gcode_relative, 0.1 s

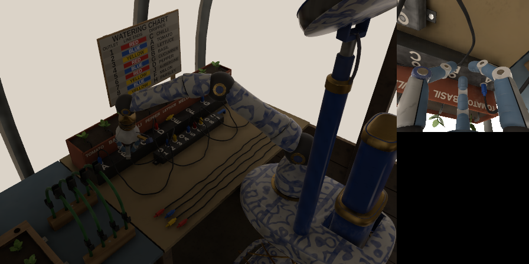R 615 307 113, 21 -4 -98, 17 98 0, 24, tips 0 -20 146, 17 10 146, -17 10 147. Base. Camera -322 887 1037, 55 -57 -62, -73 -68 -1

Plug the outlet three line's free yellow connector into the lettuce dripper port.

G91 G1 X-0.7 Y0.3 Z-4.2 A-0.2 B-0.5 C-0.5 S21.3
M100 (thumb) 0.0 2.0 -1.1
M100 (index) -2.3 -0.3 -1.3
M100 (middle) 1.7 -0.6 -0.9
